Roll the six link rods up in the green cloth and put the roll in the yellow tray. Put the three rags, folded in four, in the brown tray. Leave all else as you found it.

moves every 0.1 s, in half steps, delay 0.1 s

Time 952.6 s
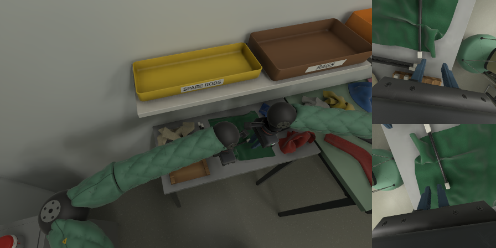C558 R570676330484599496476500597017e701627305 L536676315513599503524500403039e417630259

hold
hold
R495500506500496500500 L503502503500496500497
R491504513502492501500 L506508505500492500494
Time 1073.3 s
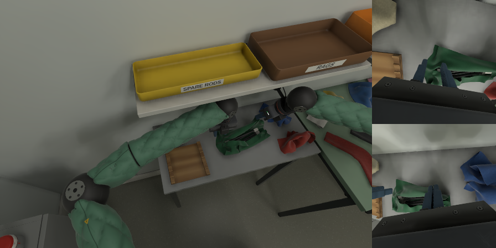C558 R580669362466590527586518549002e713635296 L537676344507600505599493513034e429628270

L518490489506534500500
L520492489506534500500
L520492489506534500500
L523494488506536500500e509500508
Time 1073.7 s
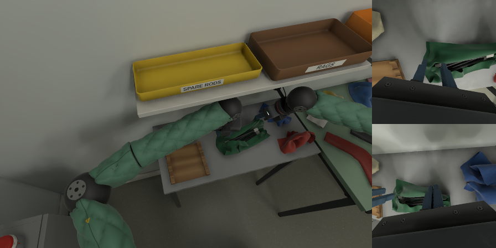C558 R580669362466590527586518549002e713635296 L541675342508599507599493485034e430628271

Re493504505 L523494488507538498500
L523494488506536500500
L523490488506536500500
L523496488506536500500
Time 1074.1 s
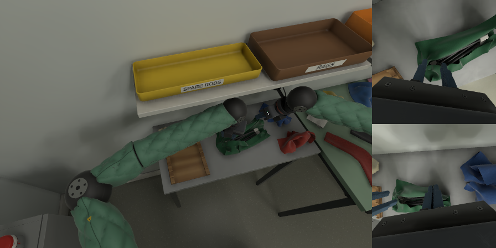C558 R580669362466590527586518549002e713635296 L546674340511599509591494460034e432627272

L523494491507534498500
L523494491507534498500
L522494490506534500500
L521494491506532500500
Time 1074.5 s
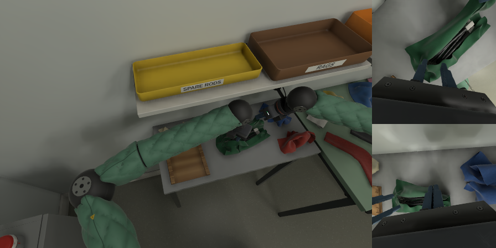C558 R580669362466590527586518549002e713635296 L551673339514599510580495440034e433627273

L521494491506530500503
L518496492506528500500
L518496492506526500500
L515496492503522500500
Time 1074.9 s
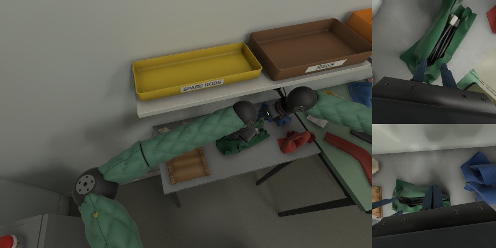C558 R580669362466590527586518549002e713635296 L555673337516598510565498424037e435628274

L514496493503520500500
L510496495503516500500
L508496494503514500500
L504494495503510500500
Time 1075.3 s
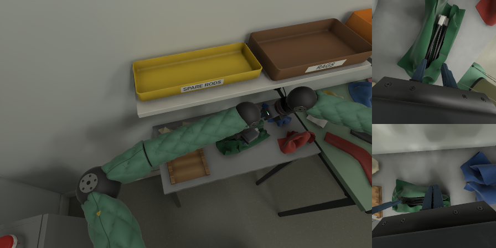C558 R580669362466590527586518549002e713635296 L558673336517598510552500415037e436629275

hold
L498496499
hold
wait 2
L507502495499500502500
